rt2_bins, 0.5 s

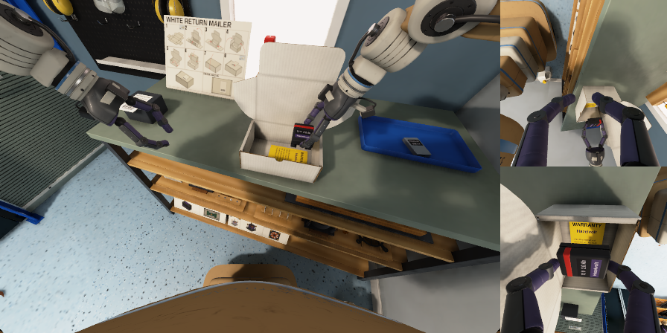R 468 -156 128, 18 31 -93, -95 29 -9, 72, tips 0 -46 146, 0 43 147. L 413 207 165, 14 -51 -85, 99 1 16, 25, tips 0 21 146, 0 -20 146. Base. Head 0 52. Camera 104 1 435, 62 0 -79, 0 -100 0

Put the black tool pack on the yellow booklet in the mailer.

0 128 128 71 128 128 128 138 128 128 128 128 128 128 128 128 128 128 128 128 204 128 128 128 128 128 128 128 128 128 128 128
